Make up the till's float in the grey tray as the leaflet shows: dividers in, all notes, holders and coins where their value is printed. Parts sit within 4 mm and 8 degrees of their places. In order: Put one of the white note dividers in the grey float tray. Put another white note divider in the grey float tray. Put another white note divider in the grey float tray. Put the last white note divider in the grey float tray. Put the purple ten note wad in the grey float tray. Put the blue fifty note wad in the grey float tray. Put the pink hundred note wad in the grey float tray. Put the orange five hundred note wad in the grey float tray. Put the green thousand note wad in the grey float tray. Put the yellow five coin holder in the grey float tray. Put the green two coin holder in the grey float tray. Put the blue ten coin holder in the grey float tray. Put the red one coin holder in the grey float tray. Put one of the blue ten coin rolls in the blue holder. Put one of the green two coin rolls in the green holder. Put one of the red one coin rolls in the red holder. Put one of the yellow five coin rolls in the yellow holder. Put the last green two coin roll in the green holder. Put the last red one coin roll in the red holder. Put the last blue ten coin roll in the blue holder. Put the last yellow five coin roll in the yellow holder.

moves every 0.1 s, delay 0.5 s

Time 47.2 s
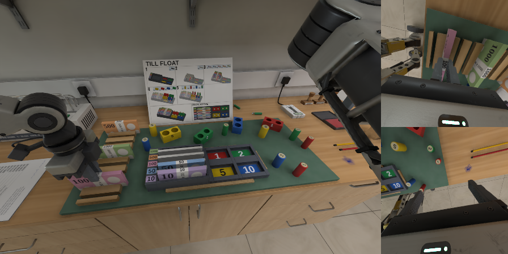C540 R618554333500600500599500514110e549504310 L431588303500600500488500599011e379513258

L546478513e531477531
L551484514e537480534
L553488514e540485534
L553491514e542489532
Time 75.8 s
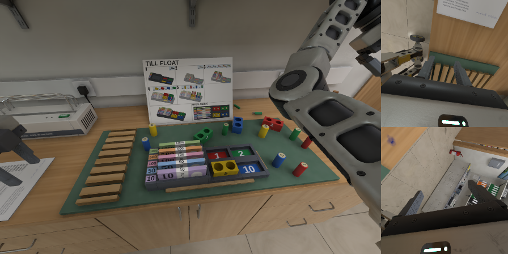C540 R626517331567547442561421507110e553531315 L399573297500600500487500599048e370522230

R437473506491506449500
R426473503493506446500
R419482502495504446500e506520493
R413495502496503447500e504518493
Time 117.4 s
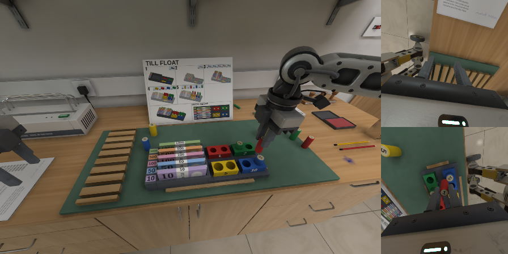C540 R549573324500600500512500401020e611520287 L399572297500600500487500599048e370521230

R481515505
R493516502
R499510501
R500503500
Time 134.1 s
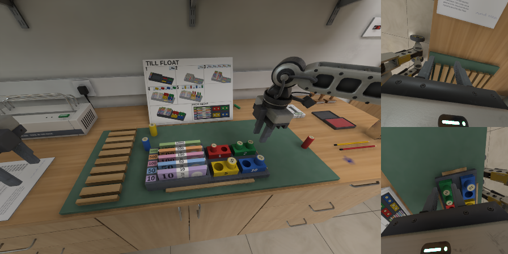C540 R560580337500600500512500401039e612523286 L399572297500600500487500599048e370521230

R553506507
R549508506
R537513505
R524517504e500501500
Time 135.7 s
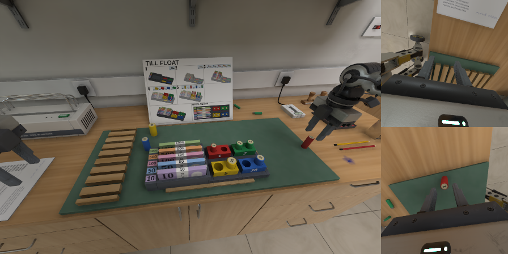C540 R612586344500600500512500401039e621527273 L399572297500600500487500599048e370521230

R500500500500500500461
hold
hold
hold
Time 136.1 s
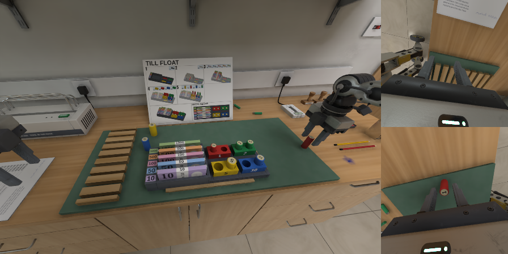C540 R612593344500600500512500401039e620528273 L399572297500600500487500599048e370521230

R499498500
R494489499
R487479499
R473476497
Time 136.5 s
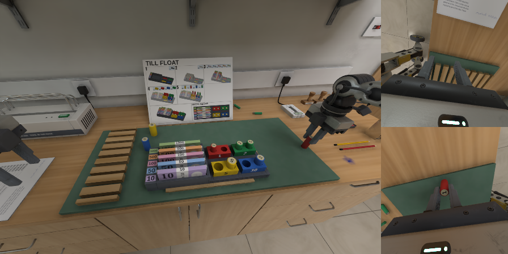C540 R612593344500600500512500401020e620528273 L399572297500600500487500599048e370521230

R461478495
R454481494
R451484493
R450487493
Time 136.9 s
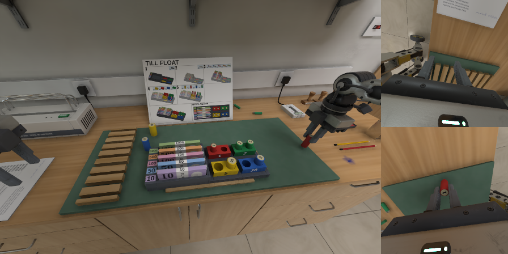C540 R611590344500600500512500401020e620528273 L399572297500600500487500599048e370521230

R450489493
R450490493e489490517
R450491493
R450492494
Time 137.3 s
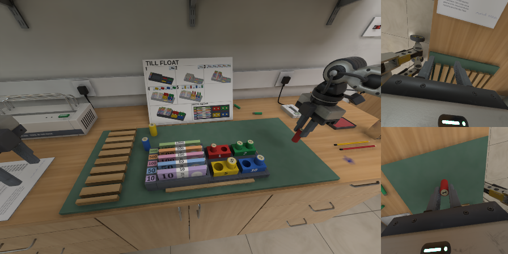C540 R594581342501600500512500401020e620526274 L399572297500600500487500599048e370521230

R449494493
R449495493
R449496493
R450499494
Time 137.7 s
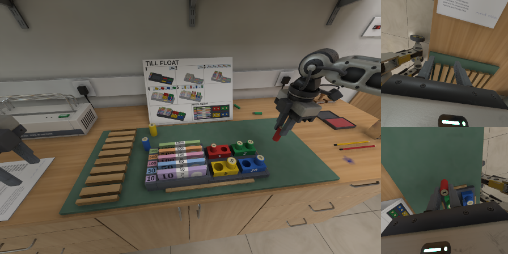C540 R572577339501600500512500401020e616523280 L399573297500600500487500599048e370521230

R452502494e471492524
R459506494
R468510496
R482515498
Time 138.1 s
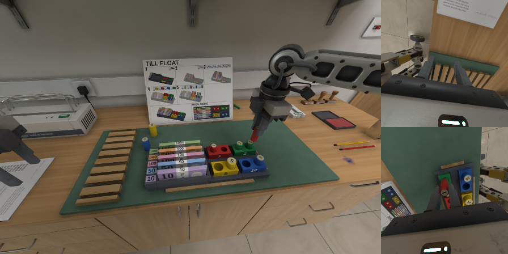C540 R551574336501600500512500401020e608520290 L399573297500600500487500599048e370521230

R493516499
R499511499
hold
hold
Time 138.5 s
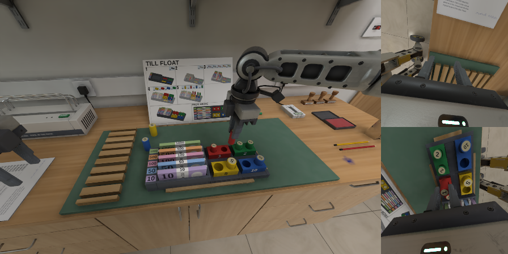C540 R532576333501600500512500401020e597518300 L399573297500600500487500599048e370521230

hold
R500502500
R500505500
R500509500
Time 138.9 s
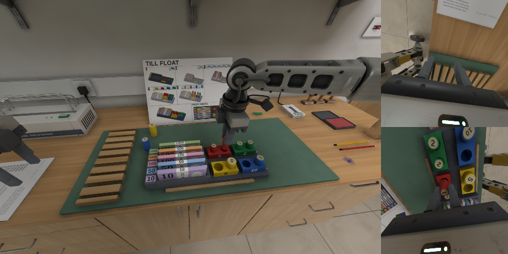C540 R528581332500600500512500401020e593520302 L399573297500600500487500599048e370521230

R500512500
R500516500
R500517500
R500513500
R500508500500500500510
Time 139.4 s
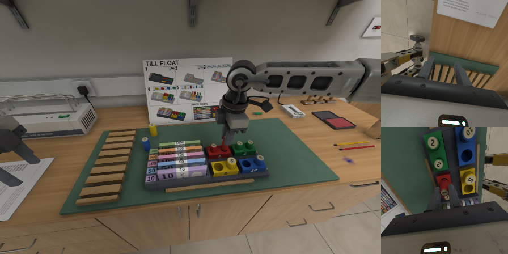C540 R528582332500600500512500401020e593521302 L399573297500600500487500599048e370521230

R500503500500500500509
hold
R500500500
hold
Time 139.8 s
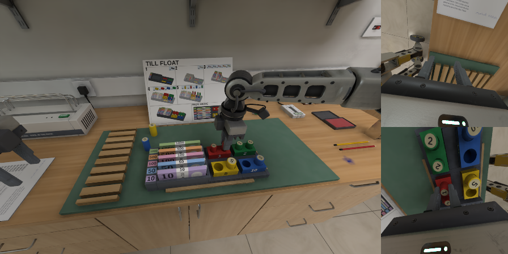C540 R528589332500600500512500401020e593523303 L399573297500600500487500599048e370521230

R500498500
R500494500
R498484500
R494476501
R480477503
R464484505500500500514
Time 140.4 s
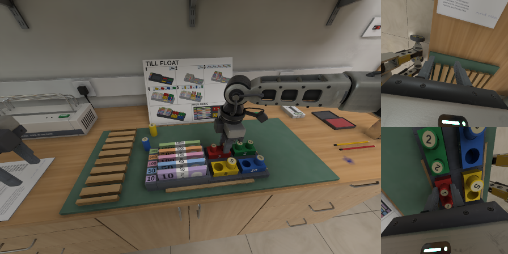C540 R528591333500600500512500401029e593524303 L399573297500600500487500599048e370521230

R452490506e458491519
R447493506
R445495506
R444497507
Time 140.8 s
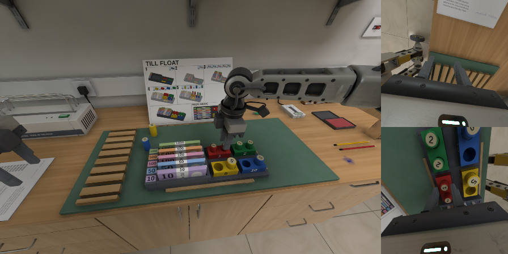C540 R527585333500600500512500401029e593522303 L399573297500600500487500599048e370521230

R444499507
R445500507
R445502507
R445503507
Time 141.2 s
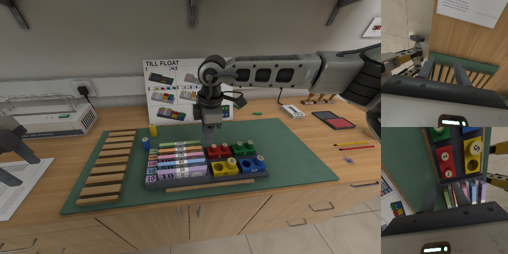C540 R509580335500600500512500401043e576519310 L399573297500600500487500599048e370521230

R446506507
R451509506
R463513505
R477516504
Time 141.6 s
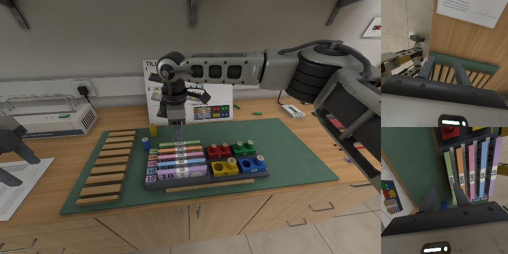C540 R485579338500600500512500401043e553520314 L399573297500600500487500599048e370521230

R489512503
hold
hold
hold
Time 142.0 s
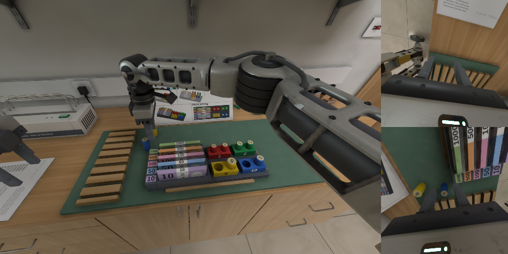C540 R462581340500600499512499401043e527523310 L399573297500600500487500599048e370521230

R500508500
R500516500
R500519500
R500516500
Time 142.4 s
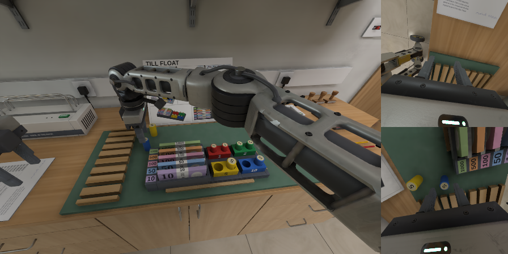C540 R456586341500600500512500401043e518527306 L399573297500600500487500599048e370521230

R500509500
hold
R500500500
R500500500500500500460
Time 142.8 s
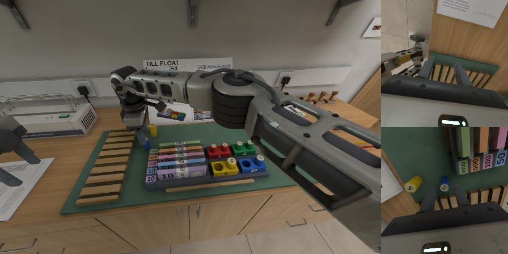C540 R456589341500600500512500401043e519529306 L399573297500600500487500599048e370521230

R500500500500500500460
R500500500500500500475
hold
R500498500
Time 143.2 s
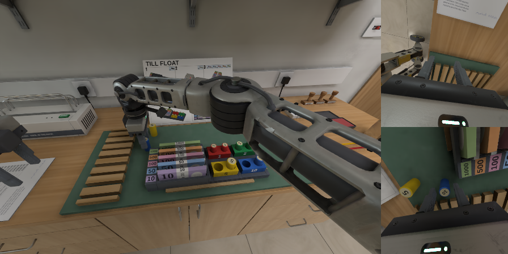C540 R456593341500600500512500401043e518531306 L399573297500600500487500599048e370521230

R500484500
R501468500
R505460498
R511461497
R525469494
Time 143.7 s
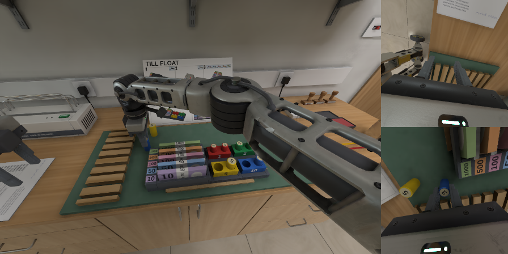C540 R456593341500600500512500401024e518531306 L399573297500600500487500599048e370521230

R539477489
R549485487
R552489486
R553493485e558490503
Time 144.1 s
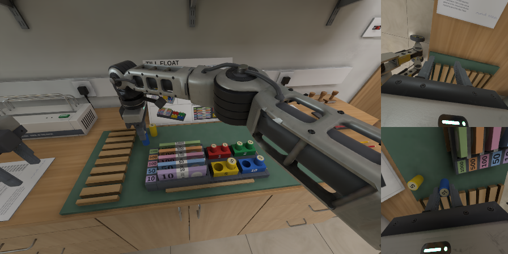C540 R457582341500600500513500401024e520525307 L399573297500600500487500599048e370521230

R553495485e557491498
R554498485
R554499485
R554500485
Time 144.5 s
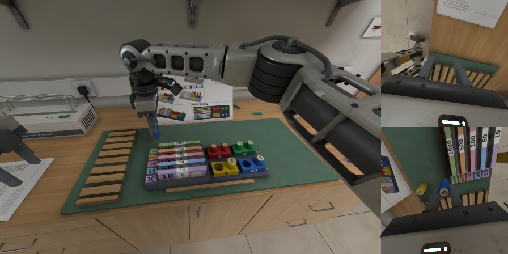C540 R471572337500600501512501401024e539517312 L399573297500600500487500599048e370521230

R554501485
R554503486
R554505486
R553508486
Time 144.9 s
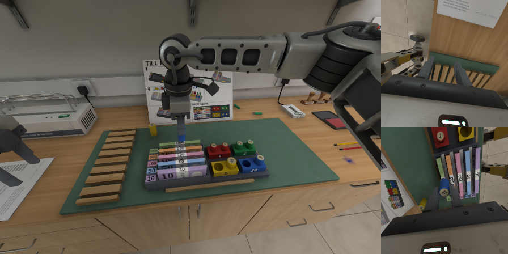C540 R494569331500600501512501401024e564514312 L399573297500600500487500599048e370521230

R551511486e545508468
R545514487
R535516490
R521519494
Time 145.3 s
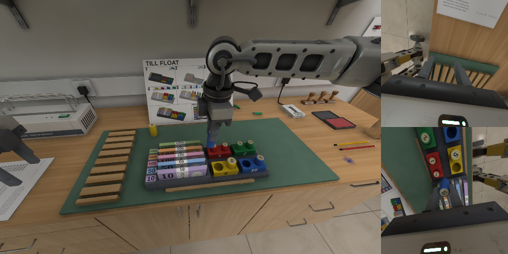C540 R517570325500600501512501401024e587515305 L399573297500600500487500599048e370521230

R508518498
R502511500
hold
R500500500
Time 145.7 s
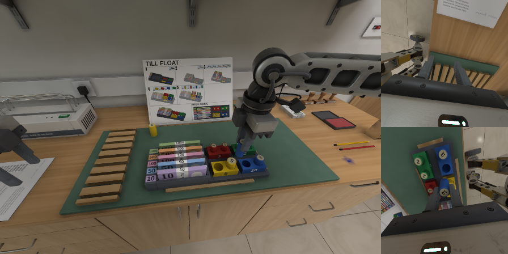C540 R538574319500600501512501401024e606519292 L399573297500600500487500599048e370521230

hold
hold
hold
R499502500 L510501511500500500497
